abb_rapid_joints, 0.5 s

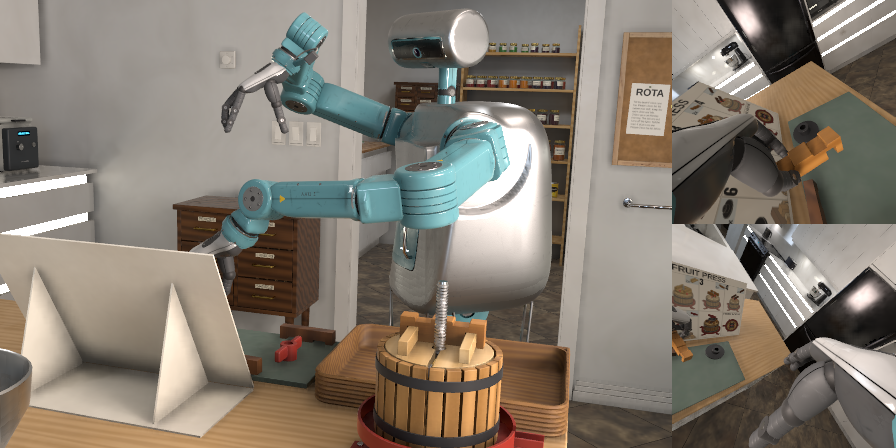R joints 112 11 -67 96 71 -109 77, 457 -4 423, 0 0 -100, 100 0 0, 96, tips 15 -12 123, 21 106 124, 4 106 125. L joints 78 61 -81 98 71 -47 32, 547 275 132, -4 -17 -98, -98 21 0, 9, tips 15 -30 124, 16 -64 125, 7 -45 63. Torso joints 361. Base. Camera 518 1595 506, -14 -97 -18, -99 14 3
T_ROB_R: MoveAbsJ [112.3,11.1,-67.4,95.7,71.2,-109.4,77.5], vmax, fine, tool0;
T_ROB_R: g_MoveTo 96.0;
T_ROB_R: Set_thumb [15.0,-12.0,123.1];
T_ROB_R: Set_index [21.2,105.6,124.3];
T_ROB_R: Set_middle [4.0,106.3,125.3];
T_ROB_L: MoveAbsJ [77.5,60.6,-81.4,97.9,71.0,-47.3,32.2], vmax, fine, tool0;
T_ROB_L: g_MoveTo 9.0;
T_ROB_L: Set_thumb [15.3,-30.3,124.0];
T_ROB_L: Set_index [16.0,-64.0,125.0];
T_ROB_L: Set_middle [6.7,-44.5,63.2];
Set_torso [360.5];
Set_base [0.0,0.0,0.0];

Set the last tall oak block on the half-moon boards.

T_ROB_L: MoveAbsJ [78.8,81.8,-76.6,115.8,66.9,-55.3,51.6], vmax, fine, tool0;
T_ROB_L: g_MoveTo 0.0;
T_ROB_L: Set_thumb [16.4,-42.8,120.2];
T_ROB_L: Set_index [17.7,-51.1,121.0];
T_ROB_L: Set_middle [6.7,-44.6,63.2];
Set_base [0.1,0.0,0.0];
